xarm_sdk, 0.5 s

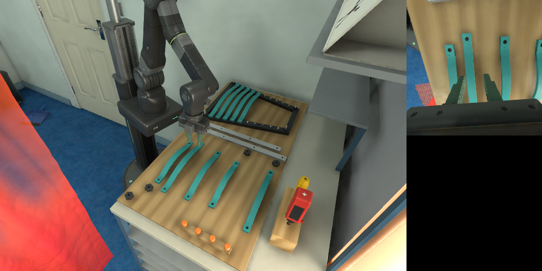R 497 -89 99, 0 1 -100, 95 30 0, 34. Base. Camera 1010 -538 745, -53 52 -67, 69 72 1
arm.set_servo_cartesian([496.7, -88.6, 99.3, 179.9, -0.5, 107.6])
arm.set_gripper_position(264)
base.move(0.0, 0.0, 0.0)

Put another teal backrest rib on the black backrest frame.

arm.set_servo_cartesian([505.5, -154.4, 98.9, 180.1, -0.1, 107.6])
base.move(0.0, -0.1, 0.0)
